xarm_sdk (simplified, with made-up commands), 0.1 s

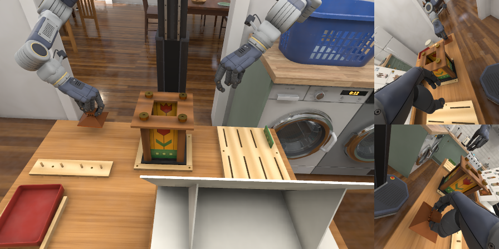R 368 -265 81, 0 0 -100, 0 100 0, 21, tips 15 28 124, 24 64 125, 6 63 126, -10 43 56, -22 42 51. L 377 202 218, 0 0 -100, -34 94 0, 31, tips 15 -24 124, 24 -70 125, 6 -70 125, -10 -40 67, -21 -39 59. Base. Camera 973 46 577, -74 4 -67, 0 100 6
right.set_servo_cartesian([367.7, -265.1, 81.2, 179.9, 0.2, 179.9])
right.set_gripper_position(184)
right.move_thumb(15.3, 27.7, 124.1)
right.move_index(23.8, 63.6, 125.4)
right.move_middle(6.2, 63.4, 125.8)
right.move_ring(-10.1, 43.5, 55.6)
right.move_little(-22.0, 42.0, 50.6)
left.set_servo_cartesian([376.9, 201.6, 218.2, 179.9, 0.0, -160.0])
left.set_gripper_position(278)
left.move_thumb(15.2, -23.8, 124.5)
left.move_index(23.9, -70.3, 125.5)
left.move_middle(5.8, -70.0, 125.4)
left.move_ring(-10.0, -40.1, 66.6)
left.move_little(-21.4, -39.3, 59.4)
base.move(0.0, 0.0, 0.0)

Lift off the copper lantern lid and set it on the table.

right.set_servo_cartesian([364.2, -275.6, 54.6, 180.1, 0.2, 179.9])
right.set_gripper_position(53)
right.move_thumb(17.5, 48.2, 117.9)
right.move_index(21.7, 52.2, 121.4)
right.move_middle(5.9, 52.1, 121.3)
right.move_ring(-10.4, 42.9, 55.8)
right.move_little(-21.5, 41.6, 50.9)
left.set_servo_cartesian([376.8, 201.6, 218.2, 179.9, 0.1, -160.0])
left.set_gripper_position(276)
left.move_thumb(15.3, -24.1, 124.6)
left.move_index(23.8, -70.2, 124.7)
left.move_ring(-10.1, -40.2, 66.8)
left.move_little(-20.9, -39.0, 60.1)
base.move(0.1, 0.1, 0.0)
